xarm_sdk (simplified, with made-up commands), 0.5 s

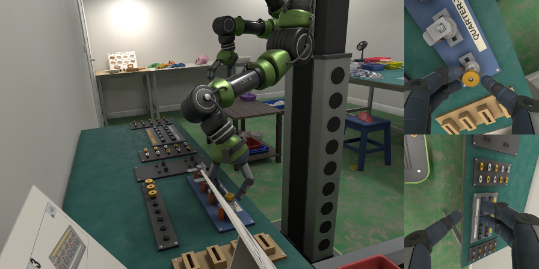R 224 -198 248, 47 7 -88, 87 12 48, 26, tips 0 -22 145, 12 21 147, -12 21 147. L 439 392 70, 2 0 -100, -80 60 -2, 26, tips 0 22 146, 12 -21 147, -12 -21 147. Base. Camera 707 1006 450, -30 -90 -31, -94 33 -6
right.set_servo_cartesian([224.5, -197.8, 248.5, 151.5, 0.0, 97.8])
right.set_gripper_position(173)
right.move_thumb(0.0, -21.8, 145.3)
right.move_index(11.5, 20.7, 146.8)
right.move_middle(-11.5, 21.1, 146.9)
left.set_servo_cartesian([439.0, 392.5, 69.7, -178.9, 0.8, -126.7])
left.set_gripper_position(178)
left.move_thumb(0.0, 22.2, 145.8)
left.move_index(11.5, -21.3, 147.0)
left.move_middle(-11.5, -21.5, 146.8)
base.move(0.0, 0.0, 0.0)

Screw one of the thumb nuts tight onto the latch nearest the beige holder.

right.set_servo_cartesian([224.6, -197.7, 248.5, 151.5, 0.0, 97.8])
right.set_gripper_position(172)
right.move_index(11.5, 20.4, 146.7)
right.move_middle(-11.5, 20.8, 146.9)
left.set_servo_cartesian([438.8, 389.7, 70.7, -177.2, -0.1, -54.9])
left.set_gripper_position(180)
left.move_thumb(0.0, 22.2, 145.7)
left.move_index(11.5, -21.9, 147.0)
left.move_middle(-11.5, -20.9, 146.7)
